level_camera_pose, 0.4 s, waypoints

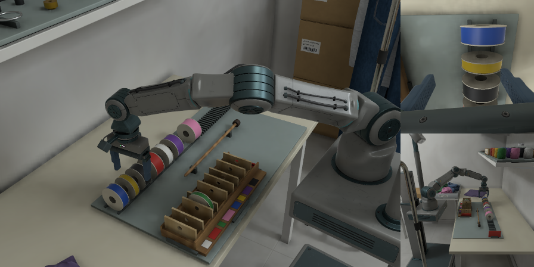R -212 773 931, 0 100 0, -89 0 46, 96. Base. Camera 897, -1 57 82, 100 2 0
R447693483500600500411500546096 B500500500

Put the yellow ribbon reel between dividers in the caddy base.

R441696485500600500415500552096
